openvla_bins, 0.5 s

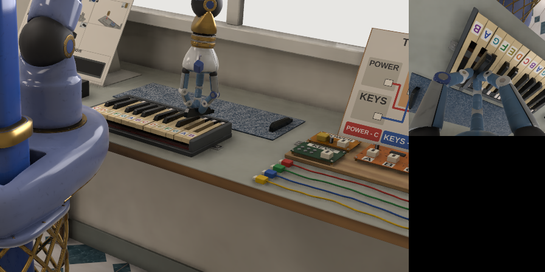R -19 -72 1671, -10 96 27, -83 -23 51, 5, tips 0 -16 146, 3 6 145, -7 5 144. Base. Camera 611, 5 -93 -35

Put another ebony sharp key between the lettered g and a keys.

127 138 130 141 116 132 27 128 128 128 128 128 128 128 128 128 128 128 128
